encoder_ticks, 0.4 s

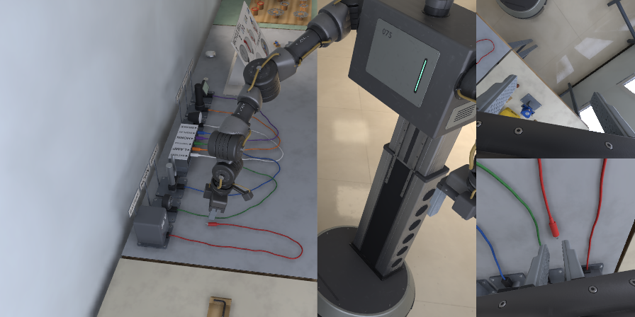R joints 71 -1 -99 37 -64 -19 159, 656 -118 916, 22 -13 -97, 51 86 0, 20. L joints -18 134 21 114 -68 36 136, 416 453 1332, 0 0 -100, 0 100 0, 110. Torso joints 919. Camera 993 658 1956, -35 -63 -69, -87 48 0
2856,2032,920,2472,1315,1836,3858,20,1848,3571,2291,3345,1270,2460,3600,110,919

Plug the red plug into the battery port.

2838,2012,906,2422,1342,1849,3819,20,1848,3571,2291,3345,1270,2460,3601,110,919
